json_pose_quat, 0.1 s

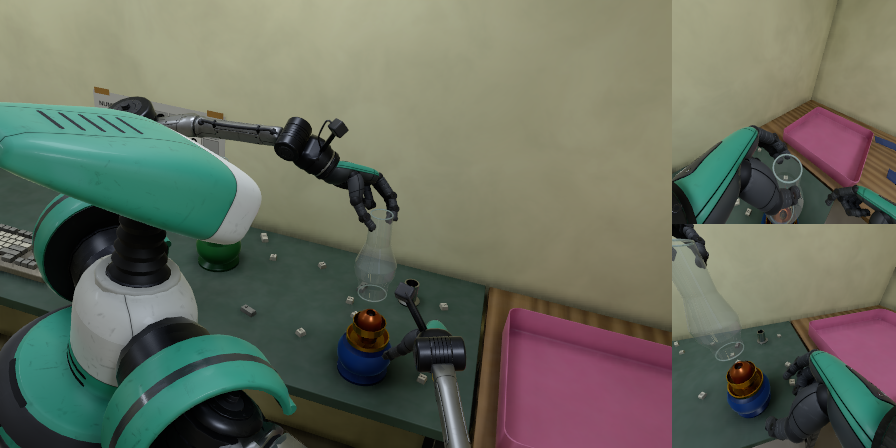R 487 -53 178, -9 63 -77, 99 15 0, 38, tips 15 10 124, 15 84 125, 6 43 74, -10 40 66, -21 39 60. L 519 96 359, 13 -66 -73, -98 -17 -2, 38, tips 15 -19 124, 24 -71 125, 6 -73 126, -10 -43 56, -22 -42 51. Base. Camera -111 -606 868, 52 70 -49, 83 -55 11
{"right": {"position": [0.487, -0.053, 0.178], "rotation": [0.256, -0.612, -0.715, -0.222], "gripper": 0.038, "thumb": [0.015, 0.010, 0.124], "index": [0.015, 0.084, 0.125], "middle": [0.006, 0.043, 0.074], "ring": [-0.010, 0.040, 0.066], "little": [-0.021, 0.039, 0.060]}, "left": {"position": [0.519, 0.096, 0.359], "rotation": [0.226, 0.711, -0.602, 0.286], "gripper": 0.038, "thumb": [0.015, -0.019, 0.124], "index": [0.024, -0.071, 0.125], "middle": [0.006, -0.073, 0.126], "ring": [-0.010, -0.043, 0.056], "little": [-0.022, -0.042, 0.051]}, "base": [0.000, 0.000, 0.000]}

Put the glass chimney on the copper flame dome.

{"right": {"index": [0.015, 0.085, 0.125], "little": [-0.021, 0.039, 0.059]}, "left": {"position": [0.515, 0.079, 0.346], "rotation": [0.228, 0.707, -0.606, 0.285], "gripper": 0.023, "thumb": [0.016, -0.037, 0.121], "index": [0.023, -0.065, 0.124], "middle": [0.006, -0.063, 0.123]}}
